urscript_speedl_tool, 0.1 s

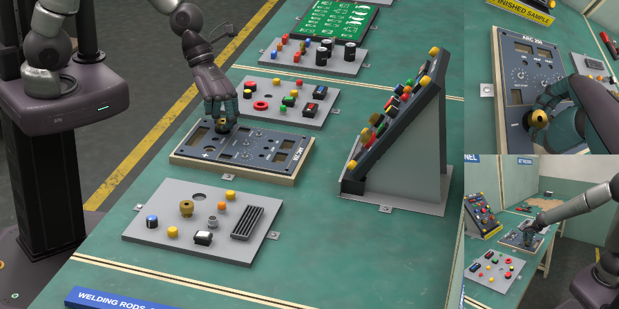R -18 821 1521, 0 100 1, 58 1 -82, 19, tips 15 28 124, 24 63 126, 6 63 125, -10 42 56, -22 42 51. Base. Camera 870, 0 51 86, 100 0 0

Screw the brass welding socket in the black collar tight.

speedl(in_tool([-0.001, -0.004, 0.000, 0.05, -0.01, 1.76]), a=5)
rq_move(243)
set_thumb([0.000, 0.000, 0.000])
set_index([0.000, 0.000, 0.000])
set_middle([0.000, 0.000, 0.000])
set_ring([0.000, 0.000, 0.000])
set_little([0.000, 0.000, 0.000])
set_base([0.000, 0.000, 0.00])
